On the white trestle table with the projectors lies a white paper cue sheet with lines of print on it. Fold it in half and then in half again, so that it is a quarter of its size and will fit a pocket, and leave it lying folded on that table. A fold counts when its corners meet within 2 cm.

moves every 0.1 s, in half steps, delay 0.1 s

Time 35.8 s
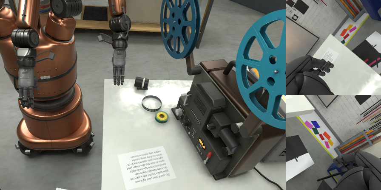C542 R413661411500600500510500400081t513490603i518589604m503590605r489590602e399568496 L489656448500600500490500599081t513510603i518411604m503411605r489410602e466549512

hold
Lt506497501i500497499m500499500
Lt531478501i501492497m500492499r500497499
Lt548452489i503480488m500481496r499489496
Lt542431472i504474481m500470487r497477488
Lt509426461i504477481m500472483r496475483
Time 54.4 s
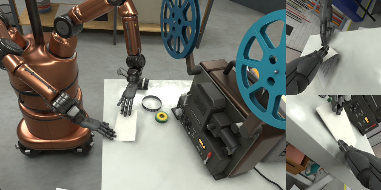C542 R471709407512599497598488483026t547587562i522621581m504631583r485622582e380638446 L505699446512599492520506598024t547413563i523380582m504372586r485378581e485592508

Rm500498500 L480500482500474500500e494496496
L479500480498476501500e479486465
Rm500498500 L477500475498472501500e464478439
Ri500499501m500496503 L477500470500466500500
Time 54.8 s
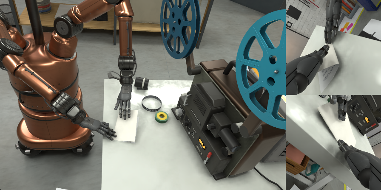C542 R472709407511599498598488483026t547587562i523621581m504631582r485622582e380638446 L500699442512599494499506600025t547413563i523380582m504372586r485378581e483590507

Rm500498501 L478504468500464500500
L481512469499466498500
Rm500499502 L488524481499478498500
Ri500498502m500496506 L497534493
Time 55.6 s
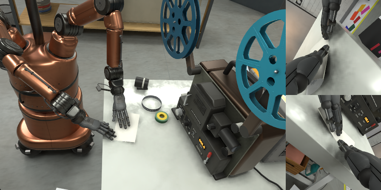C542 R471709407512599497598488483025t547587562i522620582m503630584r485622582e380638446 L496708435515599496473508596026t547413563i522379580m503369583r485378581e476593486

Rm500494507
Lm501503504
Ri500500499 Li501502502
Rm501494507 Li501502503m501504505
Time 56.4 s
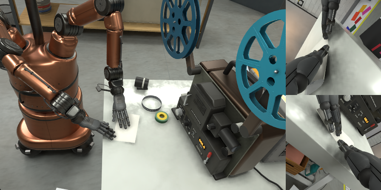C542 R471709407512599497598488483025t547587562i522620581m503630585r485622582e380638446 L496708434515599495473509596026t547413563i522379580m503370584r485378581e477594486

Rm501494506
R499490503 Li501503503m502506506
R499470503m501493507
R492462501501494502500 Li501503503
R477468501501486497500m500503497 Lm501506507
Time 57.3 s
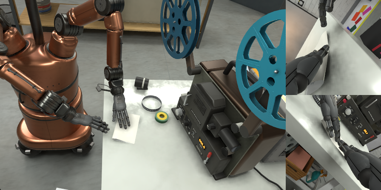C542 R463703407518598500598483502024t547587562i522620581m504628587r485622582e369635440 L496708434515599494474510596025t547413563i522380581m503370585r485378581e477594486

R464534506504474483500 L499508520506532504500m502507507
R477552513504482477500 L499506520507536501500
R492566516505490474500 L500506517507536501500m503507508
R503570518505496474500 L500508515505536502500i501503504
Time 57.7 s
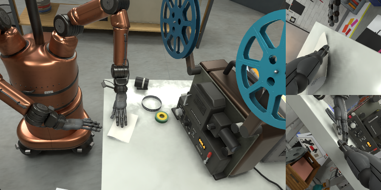C542 R456711409532595506593468517024t547587562i522620581m504628586r485622582e358649436 L497708437514599491497509600025t547413563i522379581m502371585r485378581e482595494

R506550515503500481500 L500508515505536502500m503508508
R502520506 L501506513506534500500m504508508
L503506512506534498500m504508508
L502508510506534500500
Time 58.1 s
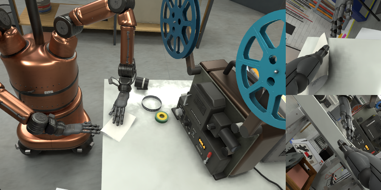C542 R457720411542591508589458517024t547587562i522620581m504629586r485622582e355663438 L497708439511599488523509597025t547413563i523380582m502371586r485378581e488598503

L501508508506534500500i501503502m505507507
L500508506506536498500i501502501
L500510504506536498500i501503501
L499510503506534498500i501503502
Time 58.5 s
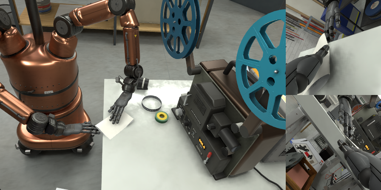C542 R457720411541591508589458517024t547587562i522620581m504628586r485622582e355663438 L497708440508599485547509588024t547413563i523380582m502372586r485378581e489600502

L497510503506526498500i501502500m506506507
hold
L500508504507504497500
Li501501501m504507507
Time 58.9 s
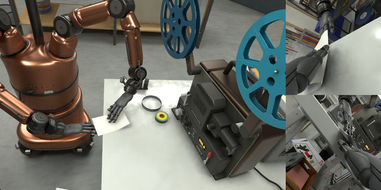C542 R457720411541591508589458517024t547587562i522620581m504629586r485622582e355663438 L497708440505599484558510581025t547413563i523380581m504370585r485378581e489601499

Lm504507507
Li500501502
Li500501503m504509509
hold
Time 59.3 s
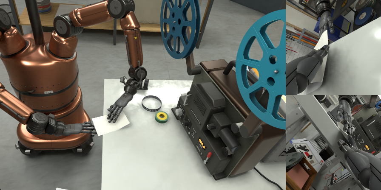C542 R457720411541591508589458517024t547587562i522620581m504629586r485622582e355663438 L497708440505599485559509581026t547413563i523380581m504370584r485378581e488601498

Li500502503m503510509
Lm503510509
Lm503510509
Li499502502
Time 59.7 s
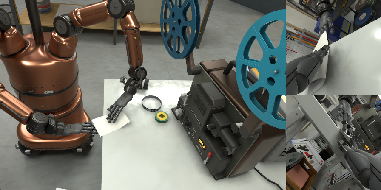C542 R457720411541591508589458517024t547587562i522620581m504628586r485622582e355663438 L497708440505599485559509580025t547413563i524379581m504371585r485378581e488601498

R503498501 Lm503509510
R503488503 Li498502502
R504476505500502500500 Lm503510510
R504472505500504500500 L501508502
R507472506500506500500
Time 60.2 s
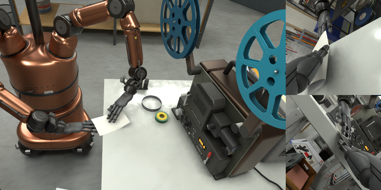C542 R458717412541591507589458517024t547587562i522620581m504628586r485622582e354661437 L497708440505599485559509580025t547413563i523380581m504371585r485378581e488601498

R510472509
R513474512500504500500
R518480512
R520484513
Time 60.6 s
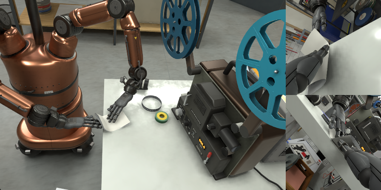C542 R460711414542591506590458513024t547587562i522620581m504628586r485622582e353655436 L497708440505599485559509580025t547413563i523380582m504371585r485378581e488601498

R514490507 Lm502510510
hold
hold
R509500507
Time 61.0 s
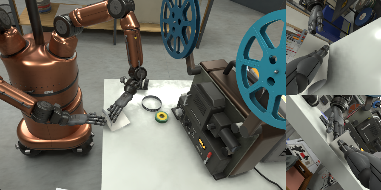C542 R462709416541591506590458513024t547587562i522620581m504628586r485622582e355653436 L497708440505599485559510580025t547413563i523380582m504371585r485378581e488601498

R519498514
R523502514
R522504513
R520508511
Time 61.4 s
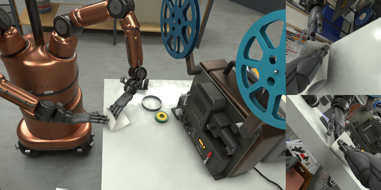C542 R465709418541591506590458513024t547587562i522620581m504628586r485622582e358653437 L497708440505599485559510580025t547413563i522380582m504371585r485378581e489601498

R518512512 Li499501501
R511510506i500501500
R503504503
R486490493498500512500
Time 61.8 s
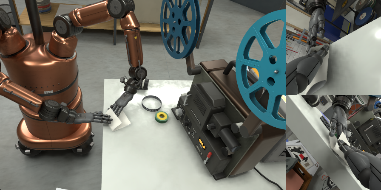C542 R468710420543590506589457513025t547587562i522621581m503629585r485622582e360655437 L497708440505599485559510580025t547413563i521380582m503371586r485378581e489601498

R466478481498500520500i501500500m502499501
R457486474498500516500 Li500500501
R457504474
R459518473m499500500 Lm504510509
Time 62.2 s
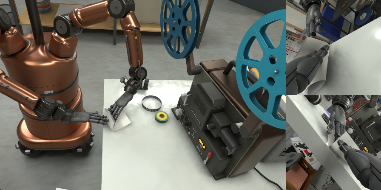C542 R462708416534594505593465513025t547587562i523621581m504629586r485622582e358647436 L497708440505599484559510580025t547413563i522380582m503371586r485378581e489601499

R464522476m499500500 Li501501501
R479516485 Li501500500
hold
Li501499499m504510510
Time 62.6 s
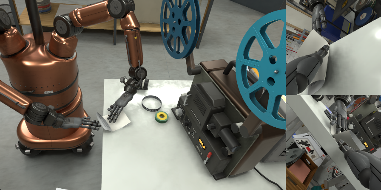C542 R455711412534594505593466513025t547587562i523621581m503629586r485622582e353650435 L497708440505599484559510580025t547413563i522380582m503372586r485378581e489601498

Li501500499
Lm505510510
hold
hold
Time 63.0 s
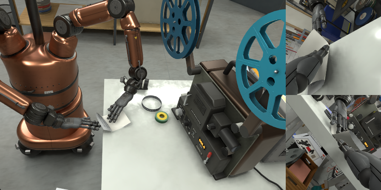C542 R455711412534594505593466513025t547587562i523621581m503629586r485622582e353650435 L497708440505599484559510580025t547413563i523380581m503371586r485378581e489601499

R513502505501498493500
R524504512503498486500
R528500515502500488500
R526492515501500493500
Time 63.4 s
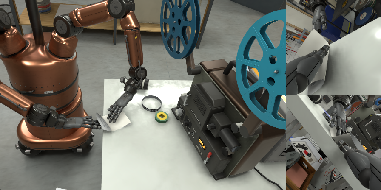C542 R458712413539592506591460513025t547587562i523621581m503629586r485622582e353654436 L497708440505599485559510580025t547413563i523379581m504371586r485378581e489601499

R524490516500500496500
R523492514
R524496516
R524500516 Lm505510509
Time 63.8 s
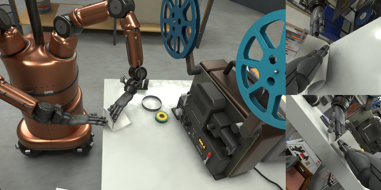C542 R464710417542591506590458513025t547587562i523621581m503629586r485622582e356654436 L497708440505599485559510580025t547413563i523379581m504371586r485378581e489601499

R522508513
R520512511
R514508507500498500500 Li500500501
Rm501500500 Lm505510510
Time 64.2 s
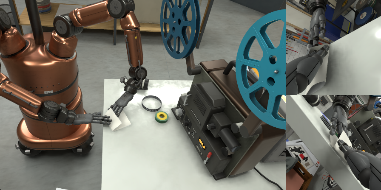C542 R468711419543590506589457513025t547587562i522621581m502629585r485622582e360655437 L498708440505599485558509581025t547413563i523380581m503371586r485378581e489601499

Rm502500500
Ri500500499 L496508500i500500499
Ri500500499 Li500499498
Ri500500499m503500501 Li500500499
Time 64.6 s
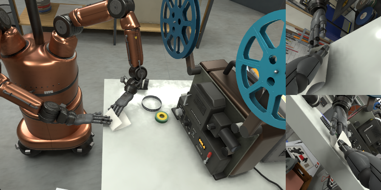C542 R468711419544590506589456513025t547587562i522621582m502629585r485622582e360656438 L498708440505599484558510581024t547413563i523380582m503372586r485378581e489601499

Ri500500498
Ri500500498 Li500499499m506509509
Ri500500498m503501499
Ri500500497m503501498
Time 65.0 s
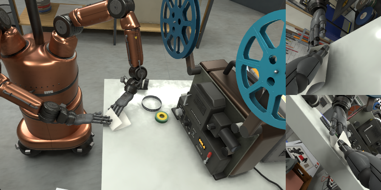C542 R468711419544590506589456513025t547587562i523620582m503629586r485622582e360656438 L498708440505599484558510581025t547413563i523380582m503371586r485378581e489601499

R504506505i500501496 Lm506508508
Ri500502494m503501498 L496508500
Ri501500497
Ri501500499
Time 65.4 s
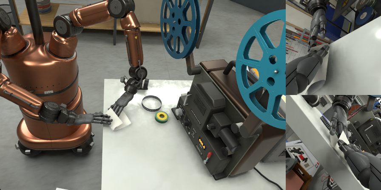C542 R468711419543590506589456513026t547587562i522622577m503629585r485622582e360656438 L498708440505599484558510581025t547413563i523379581m503371586r485379582e489601499

Rm503501497 Lm506508507
Ri501500501m503501497
R496496500499498509500i501500502m503501496
R483480494497500519500i501499503 Lm506509508
R471478486497500519500i500499503 Lm506509508
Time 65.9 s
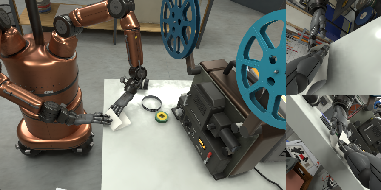C542 R468711419542591506590458513026t547587562i523622577m504631584r485622582e360655438 L497708440505599485558510581025t547413563i523379581m503371586r485379582e489601499

R463490478497500510500i500498504m500498502
R462510475i499498503m498498504
R465520478i499500501m498498504 Lm505508508
R474520485m498498503
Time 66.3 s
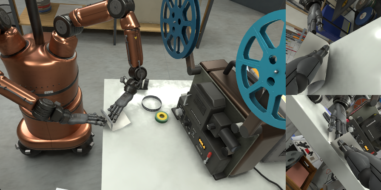C542 R460709415534594504593466513025t547587562i523620581m505629584r485622582e357648436 L497708440505599485558509581025t547413563i523379581m504371585r485379582e488601498

R488508492m499500500
R497502497 Li500500501m504510510
hold
hold
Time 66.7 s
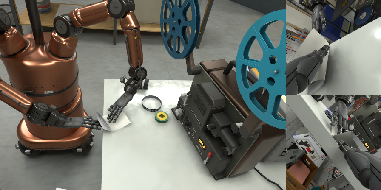C542 R457712413534594504593466514025t547587562i522621581m504628586r485622582e354650435 L497708440505599485558509581025t547413563i523379581m505371585r485379582e488601498

L501498502i500500499
L501486502506500498500i500499498m504510510
L496470506505494496500i500500499
L492462507503488497500i500500501m500505505e482464520
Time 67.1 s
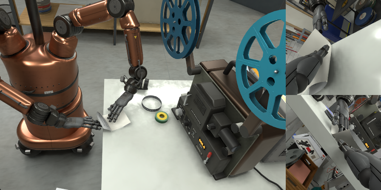C542 R457712413534594505593466513025t547587562i522621581m504629585r485622582e354650435 L497707440505599486558509581023t547413563i523379581m507375590r485379582e488600498

L495472504m497496497
Lm496493494
L500498500i500501500m497494494
Lm498496496
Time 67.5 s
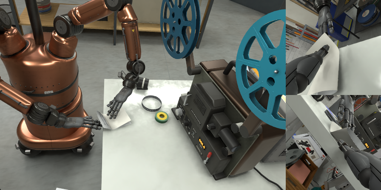C542 R457712413534594504593466514025t547587562i522621581m504629585r485622582e354650435 L496702441507599487554507584023t547413563i523379581m506376591r485379582e485595501

Lm499497497
hold
R502500506500502500500 L511500506
R503502514500506500500 L528502517500498500500
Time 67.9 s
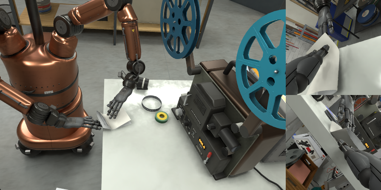C542 R457712413534594504593466514025t547587562i522621581m504629585r485622582e354650435 L496701441507599487554507584025t547413563i523380581m504371586r485379582e485595501

R504504520500508500500 L530510520i500500501
R503504523500508500500 L519522514
R503502518500506500500 L509532505
R501502508500504500500 L503534501
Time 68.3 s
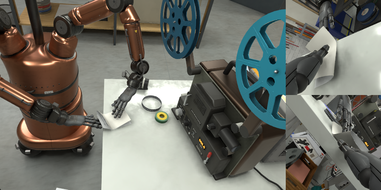C542 R458713417534594503594466509025t547587562i522621581m504629585r485622582e353647435 L502704444507599487553507584025t547413563i523379581m504371586r485379582e487597502

L500526500
Lm500501501
hold
Lm501503503
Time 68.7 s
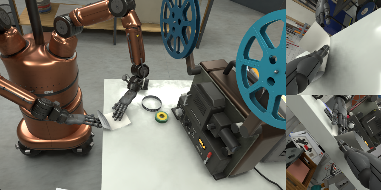C542 R458713418534594502594466507025t547587562i522621581m504629585r485622582e353646435 L502708444507599486553508584027t547413563i522378580m503369583r485379582e489601501

Li501502502m501503503
Li501503503m501503503
Lm501503502
Lm501503502
Lm500503501
R503500501
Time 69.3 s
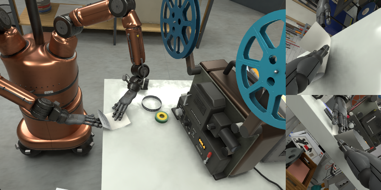C542 R458713418534594502594466507025t547587562i522621581m504629585r485622582e353647435 L502708444506599485553509584026t547413563i522379581m504370584r485379582e489601502

R511500506 Lm500503501
R517500510 Li500503504
R520496511 Lm501501501
R520492511 Li500504505
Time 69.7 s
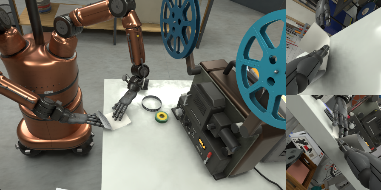C542 R461713419534594502594466507025t547587562i522621581m504629585r485622582e355646435 L502709444506599486553509584026t547413563i522378579m503370582r485379582e489601501

R516488508 Lm501502502
R516484507 Li500505505m501502503
R516484508
R516488508i500499500m500500501 Li501505506m502502504
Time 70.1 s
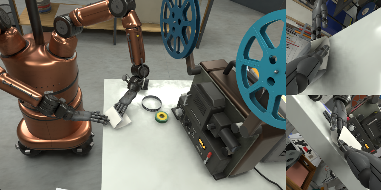C542 R464710421534594502594466507025t547587562i522621581m504629585r485622582e358644436 L502709444506599486553509584026t547413563i522378580m503370583r485379582e489601501

R511494506 Li501505506m502504505
Lm502505506
R499500498 Li500506506m502505506
Lm502505506
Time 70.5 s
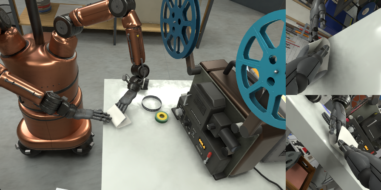C542 R466709422534594502594466507025t547587562i522620581m504630585r485622582e360643436 L502708444506599486553509584025t547413563i523379581m503371584r485379582e489601501

Rm500498502 Lm502505506
hold
hold
R510500504
R519498510 Lm501505506
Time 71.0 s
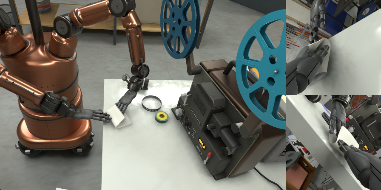C542 R466709422534594502594466507024t547587562i522620581m504629585r485622582e360643436 L502708444506599485553509584025t547413563i522380582m504371585r485379582e489601502

R522502511
R520504511500500500500
hold
R503500501
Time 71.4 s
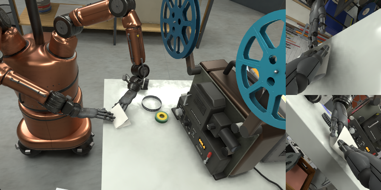C542 R470709425534594502594466507024t547587562i522620581m504628587r485622582e364643438 L502708444506599485553509584025t547413563i522380582m504371585r485379582e489601502

R489496494i500500501m500501499 Li501504504
R477494486
R471500482i501500500 Lm501506506
R472510483 Li501503504
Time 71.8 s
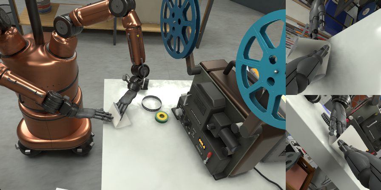C542 R467708423534594502594466507024t547587562i522620582m504629586r485622582e362642437 L502708444506599485553509584025t547413563i522380582m504371585r485379582e489601502

R472518485
R475522486
R486514493
Li500503503m501506507
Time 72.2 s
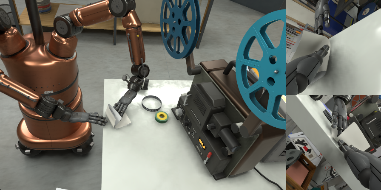C542 R461712420534594502594466507024t547587562i523620581m504629586r485622582e356645435 L502708444506599485553509584025t547413563i523380582m504371585r485379582e489601502

R500502500
hold
hold
hold
